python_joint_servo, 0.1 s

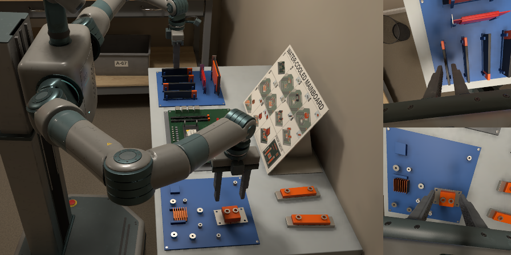R joints 110 55 -109 104 -79 84 -52, 584 -344 927, -1 1 -100, 99 16 0, 64. L joints 114 82 -107 132 97 -93 56, 403 424 923, 0 0 -100, 11 -99 0, 23. Torso joints 617. Base. Camera 444 -1229 1863, 2 79 -61, 100 0 4
right.servo_j([1.917, 0.954, -1.910, 1.822, -1.384, 1.467, -0.903])
right.gripper.move(0.064)
left.servo_j([1.987, 1.428, -1.861, 2.299, 1.695, -1.623, 0.971])
left.gripper.move(0.023)
torso.move(0.617)
base.move(0.000, 0.000, 0.000)

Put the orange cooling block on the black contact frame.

right.servo_j([1.886, 0.979, -1.920, 1.787, -1.419, 1.447, -0.965])
